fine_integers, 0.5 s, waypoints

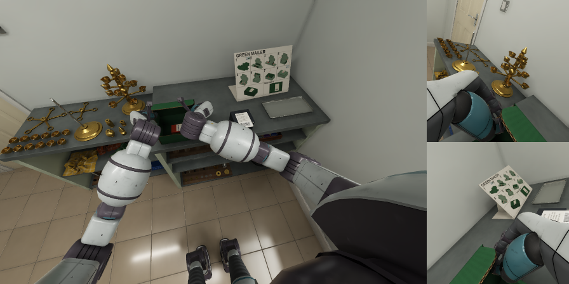R 714 -63 171, 75 32 -59, 35 -94 -6, 0, tips 24 47 153, 31 70 155, 6 66 154. L 725 157 169, 71 -39 -59, -44 -90 6, 0, tips 22 -47 153, 30 -68 155, 6 -65 153. Base. Camera 142 -18 694, 54 -13 -83, -24 -97 0
71380,-6348,17084,-25862,-4238,-13015,1,2374,4747,15320,3075,7010,15533,623,6567,15441,72533,15670,16901,25328,-5391,12683,0,2250,-4684,15301,2996,-6800,15496,611,-6534,15305,0,0,0

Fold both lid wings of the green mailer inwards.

69111,-5920,13463,-23832,-5152,-17162,0,2410,6048,14878,2982,5831,15136,645,6117,15228,70246,15683,13258,23219,-6169,16801,0,2445,-5897,14924,2964,-5729,15134,569,-6321,15197,25,9,2
